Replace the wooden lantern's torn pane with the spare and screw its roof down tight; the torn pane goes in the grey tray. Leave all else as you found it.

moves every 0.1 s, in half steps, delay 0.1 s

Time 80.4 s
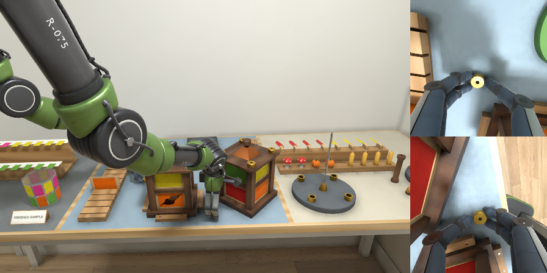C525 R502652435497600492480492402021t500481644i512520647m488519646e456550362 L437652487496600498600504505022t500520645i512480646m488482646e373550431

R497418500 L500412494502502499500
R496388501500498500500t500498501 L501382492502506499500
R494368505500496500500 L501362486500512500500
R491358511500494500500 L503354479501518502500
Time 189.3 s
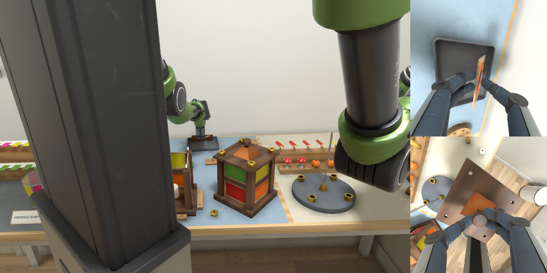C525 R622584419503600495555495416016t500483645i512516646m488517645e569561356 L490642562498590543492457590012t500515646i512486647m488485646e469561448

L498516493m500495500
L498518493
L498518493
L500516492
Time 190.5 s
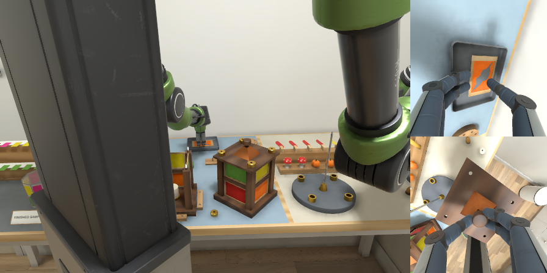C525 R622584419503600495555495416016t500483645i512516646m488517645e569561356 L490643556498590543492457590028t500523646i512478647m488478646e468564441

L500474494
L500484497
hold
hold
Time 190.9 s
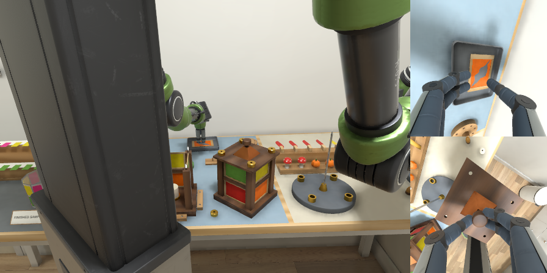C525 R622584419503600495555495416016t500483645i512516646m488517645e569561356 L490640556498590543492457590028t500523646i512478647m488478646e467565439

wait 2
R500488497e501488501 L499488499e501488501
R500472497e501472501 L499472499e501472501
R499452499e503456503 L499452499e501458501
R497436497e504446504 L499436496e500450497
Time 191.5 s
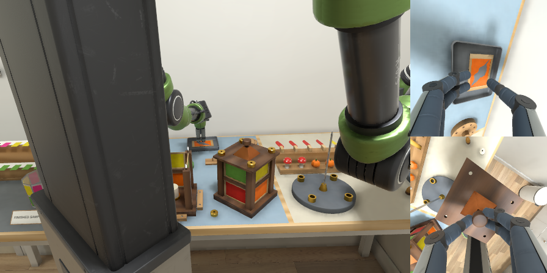C525 R622583419503600495555494416016t500483645i512516646m488517645e569559356 L490639556498590543492457590028t500523646i512478647m488478646e467564439

R497432497e504442504 L499432496e500446497
R499434496e504440504 L499434496e500444500
R500440497e503440503 L499438499e501442504
R500450497e500442500 L499448499e503440508
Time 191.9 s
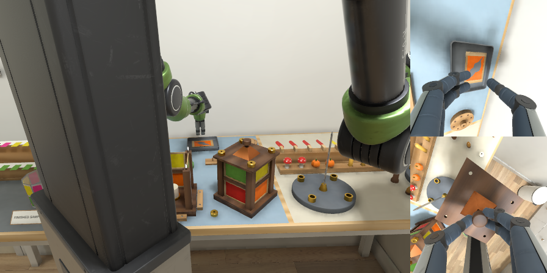C525 R622573419503600495555494416016t500483645i512516646m488517645e569551356 L490629555498590543492457590028t500523646i512478647m488478646e467556438

R499466499e499454499 L499466499e504450510
hold
hold
hold
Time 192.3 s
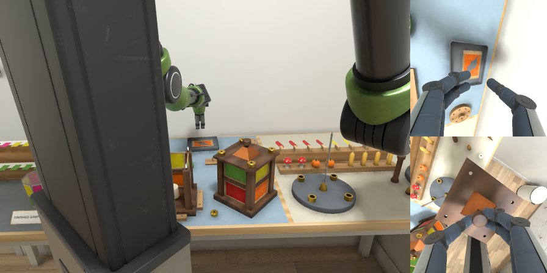C525 R622567419503600495554495416016t500483645i512516646m488517645e569544356 L490623556498590543492457590028t500523646i512478647m488478646e467548439

hold
L504490479499500499500
L509482453494502500500
L514474419489504500500
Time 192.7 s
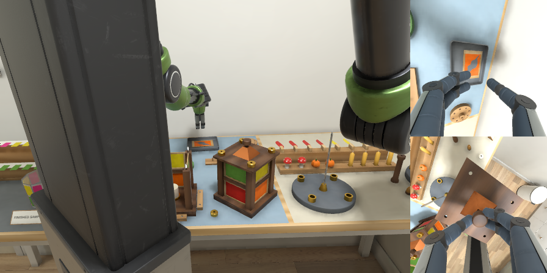C525 R622567420503600495555494416016t500483645i512516646m488517645e568543356 L490623554499591542492458590028t500523646i512478647m488478646e467548439

L520466394484506499500
L523462375482508499500
L526460367479508499500
R500498497 L528460365477508500500
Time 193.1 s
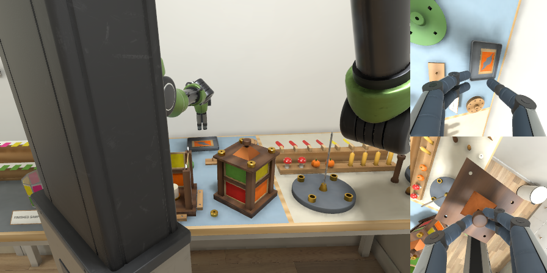C525 R622567419503600495555495416016t500483645i512516646m488517645e568543356 L494617536500594534495466594028t500523646i512478647m488478646e463553421

L528460365477508500500
L526460367477508500500
L525460365477508500500
L525460365477506500500
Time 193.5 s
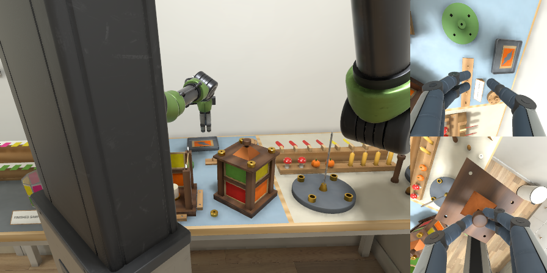C525 R622567419503600495555495416016t500483645i512516646m488517645e569543356 L498612517501597524499476597028t500523646i512478647m488478646e459554411

L526460364477506500500
L526460364477506500500
L525460365479506502500
L525460365479506502500
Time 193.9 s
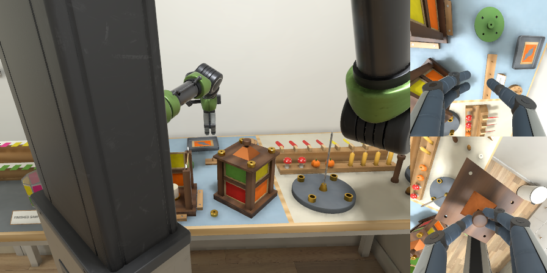C525 R622567419503600495555495416016t500483645i512516646m488517645e569543356 L502606495501599512502488599028t500523646i512478647m488478646e453554400

L525460365479506502500
L525462368477506500500
L523462372479506502500
L521468392482506502500
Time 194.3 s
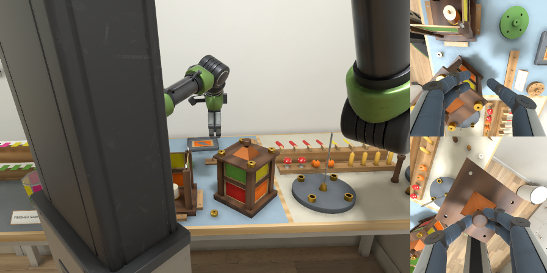C525 R622567419503600495555495416016t500483645i512516646m488517645e569543356 L506600474501600501506499600028t500523646i512478647m488478646e446553394

L514476416484504502500
L509486448
hold
hold
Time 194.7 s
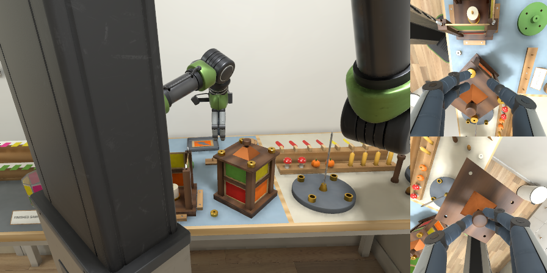C525 R622567419503600495555495416016t500483645i512516646m488517645e569543356 L509596461500600494509506599028t500523646i512478647m488478646e441552393

hold
L499498499
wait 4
L499500501
hold
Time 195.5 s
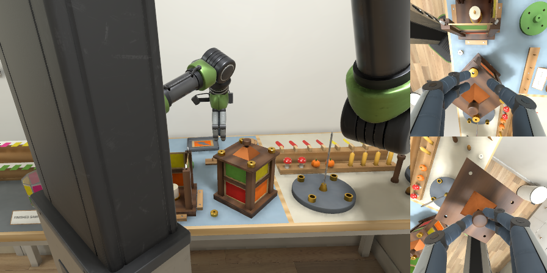C525 R622567419503600495555495416016t500483645i512516646m488517645e569543356 L509596461500600493508507599028t500523646i512478647m488478646e441552393

hold
hold
hold
B499502500
B494507501
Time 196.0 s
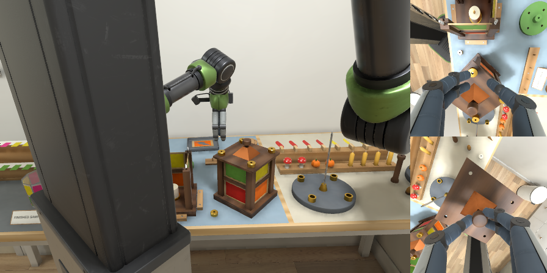C525 R622567419503600495555495416016t500483645i512516646m488517645e568543356 L509596461500600493508507599028t500523646i512478647m488478646e441552393

B488515502
B481523504
B475530505
B470536506
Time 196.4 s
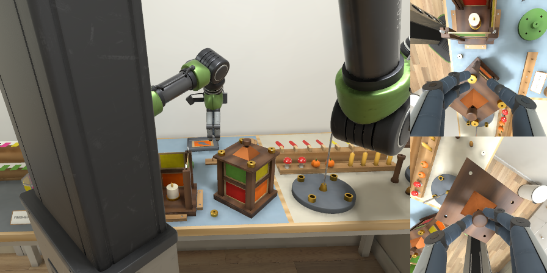C525 R616567420502600496555495417016t500483645i512516646m488517645e561543357 L502596462499600493508507599028t500523646i512478647m488478646e433552393

B466542507
B462547508
L500500500 B459550508
B458551508
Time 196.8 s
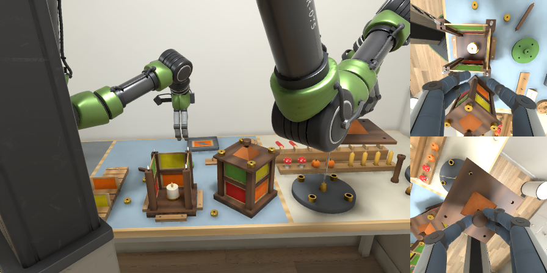C525 R590567426503600496557495418016t500483645i512516646m488517645e538543361 L476596464500600493506507600028t500523646i512478647m488478646e410552394

B457552509
B457553509
B458551508
B460548508
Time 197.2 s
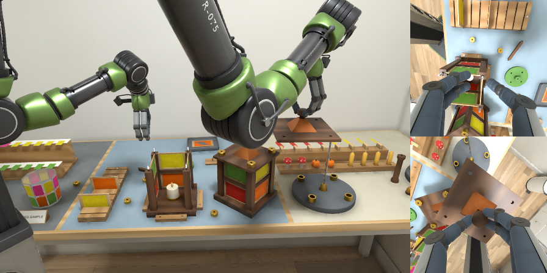C525 R559567431503600496559495419016t500483645i512516646m488517645e509543365 L443596467500600493503507600028t500523646i512478647m488478646e380552395

B463545507
B467540506
B472534506
B477528505
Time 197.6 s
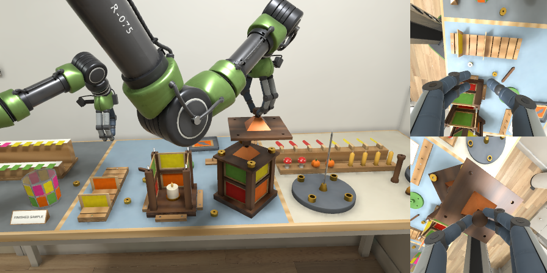C525 R531566435504600496561494421016t500483645i512516646m488517645e483543368 L415596469500600493501507600028t500523646i512478647m488478646e354552396

B483521503
B490513502
hold
hold
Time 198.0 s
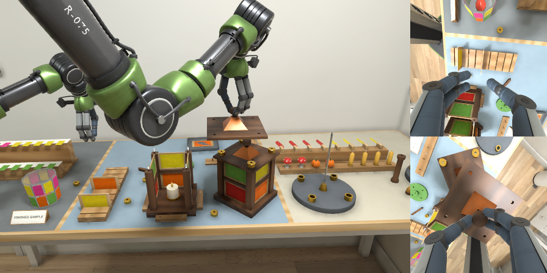C525 R517566437504600496562494421016t500483645i512516646m488517645e471543370 L401596469501600493500507600028t500523646i512478647m488478646e340552395

hold
hold
hold
hold
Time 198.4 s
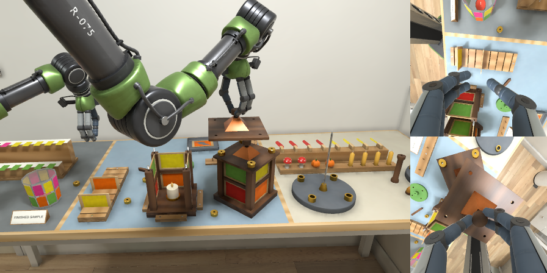C525 R519567437503600496561495421016t500483645i512516646m488517645e471543369 L403596469500600493500507600028t500523646i512478647m488478646e341552395

hold
hold
hold
hold
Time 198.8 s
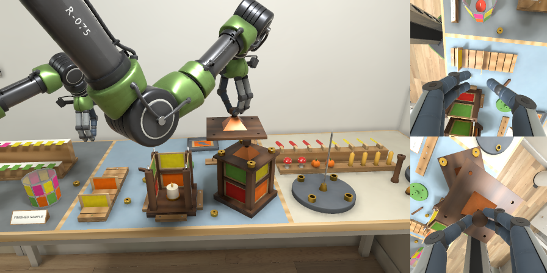C525 R518566437503600496562494421016t500483645i512516646m488517645e471543369 L401596469500600493500507600028t500523646i512478647m488478646e340552395

hold
hold
hold
hold
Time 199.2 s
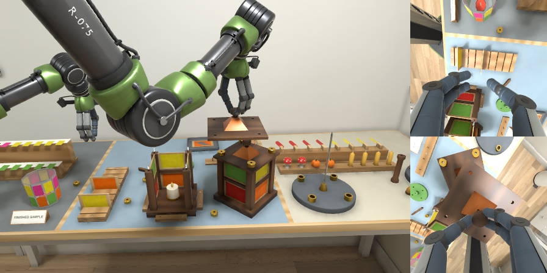C525 R518567437503600496562495421016t500483645i512516646m488517645e471543369 L402596469500600493500507600028t500523646i512478647m488478646e341552395

L497518500
L499542498
L499574498
L496600498
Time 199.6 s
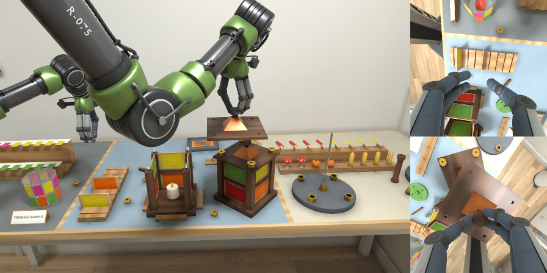C525 R518567437503600496562495421016t500483645i512516646m488517645e471543369 L402598469500600493500507600028t500523646i512478647m488478646e340552395

L495618497
L495624497500500500500
L495616497
L496602498
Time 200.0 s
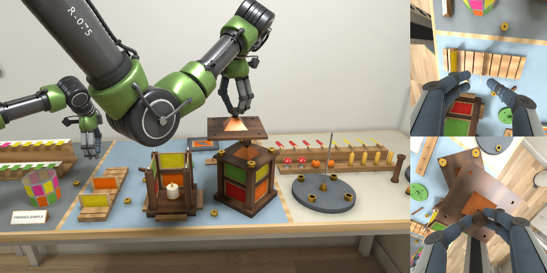C525 R518567437503600496562495421016t500483645i512516646m488517645e471543369 L401615469500600493500507600028t500523646i512478647m488478646e340552395

L496580498
L497560497
L497536497
hold
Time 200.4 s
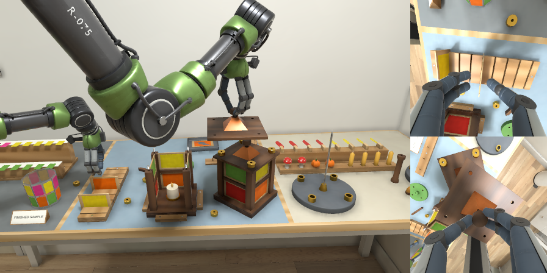C525 R518567437503600496562495421016t500483645i512516646m488517645e471543369 L401630469500600493500507600028t500523646i512478647m488478646e342552396

hold
hold
hold
L501510504t500495500i500504500m500504500
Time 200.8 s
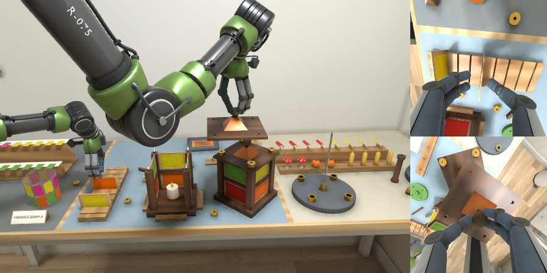C525 R518567437503600496562495421016t500483645i512516646m488517645e471543369 L401632469500600493500507600028t500523646i512478647m488478646e342552396

L502520509i500505500
L502528509t500495500i500505500m500504500
L501528504t500495500i500505500m500504500
L500524500t500495500i500505500m500504500
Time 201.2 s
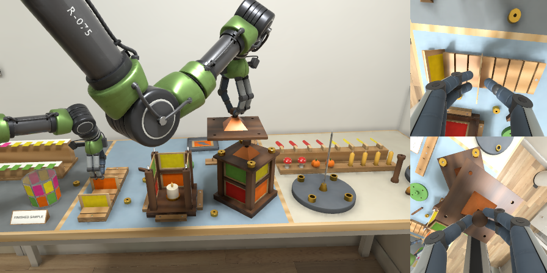C525 R518567437503600496562495421016t500483645i512516646m488517645e471543369 L402635470500600493500507600019t500518646i512482647m488482646e343553397

L499516498t500495500i500505500m500504500
L499508498t500495500i500505500m500504500
Lt500495500i500505500m500504500
Lt500495500i500505500m500504500
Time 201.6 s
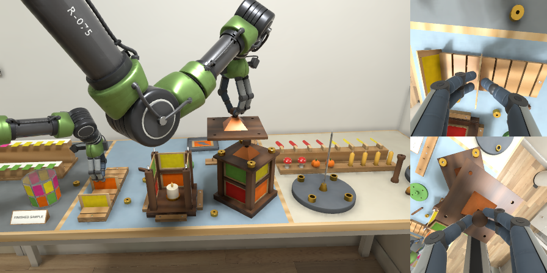C525 R518567437503600496562495421016t500483645i512516646m488517645e471543369 L402638470500600493500507600007t500512646i512488647m488487646e344553398

L499500498t500495500i500505500m500505500
Lt500495500i500505500m500505500
Lt500500499i500500499m500505500
L499498498t500497498i500503498m500501499
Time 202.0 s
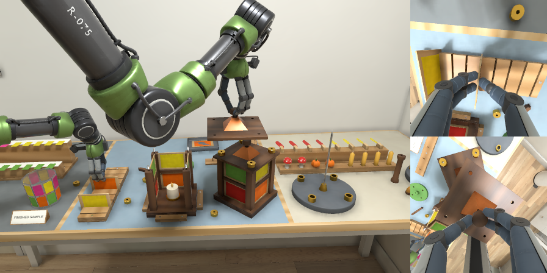C525 R518567437503600496562495421016t500483645i512516646m488517645e471543369 L402638470500600493500507600000t500508646i512491648m488491647e344553398

L499492498t500492496i500506497m500504498
L499474498t500488495i500509497m500506497
L499454498t500488495i500510497m500508497
L499432498i500510496
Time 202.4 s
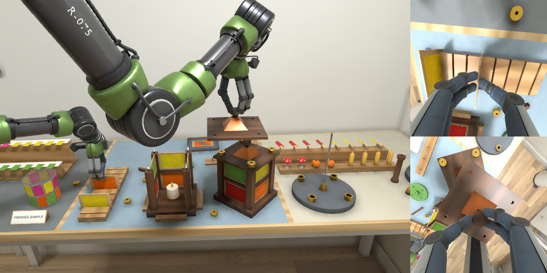C525 R518567437503600496562495421016t500483645i512516646m488517645e471543369 L402636470500600493500507600000t500507645i512492647m488491647e344553398

L502414496
L512394492m500508496
L527380485
L546378476499500498500
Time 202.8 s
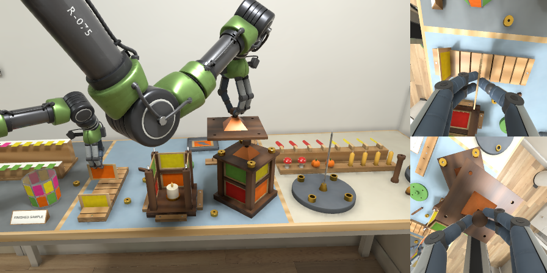C525 R518567437503600496562495421016t500483645i512516646m488517645e471543369 L403622470500600493500507600000t500507645i512492647m488491646e342552396

L559382467
L577392460
L590400454499500498500
L600412447497500497500
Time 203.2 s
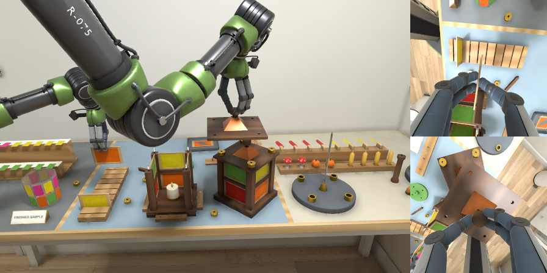C525 R518567437503600496562495421016t500483645i512516646m488517645e471543369 L412604465501600493500507600000t500507645i512492647m488491646e342553399

L607422444499500496500
L612434443
L618444440
L619454439499498496500
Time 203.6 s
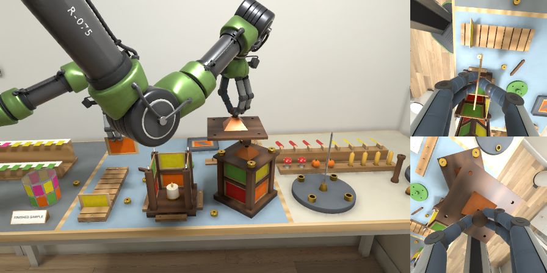C525 R518567437503600496562495421016t500483645i512516646m488517645e471543369 L430592457502600493500507600000t500507645i512492647m488491646e350554407

L622462436
L624472435
L622484436499500496500
L610502441
